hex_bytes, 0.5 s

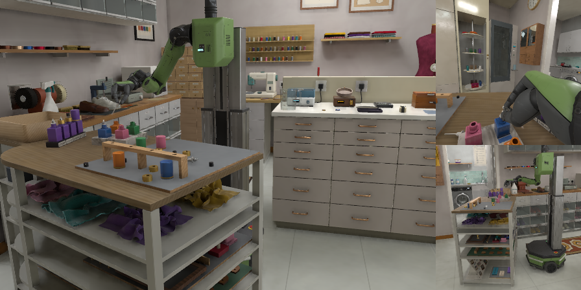R -460 197 1712, 2 73 -68, -79 -40 -46, 0, tips 15 35 124, 16 57 125, 7 44 66, -10 38 62. Base. Camera 1260, 0 24 97, 100 2 0

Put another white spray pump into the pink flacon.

9D58DE96E7A7ACAB8EFFF800800800800800800800800800800800800800800800
